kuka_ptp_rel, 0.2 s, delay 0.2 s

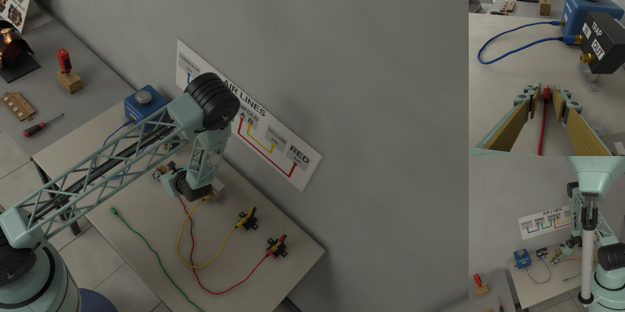R joints 10 69 118 -84 -47 -9, 673 139 848, 12 72 -68, 99 -16 0, 30. Torso joints 332. Base. Camera 46 -584 2455, 48 29 -83, 68 -72 14

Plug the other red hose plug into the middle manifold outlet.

PTP_REL {A1 -0.01, A2 -0.02, A3 0.05, A4 0.06, A5 0.00, A6 -0.07}
GRIP(0.0)
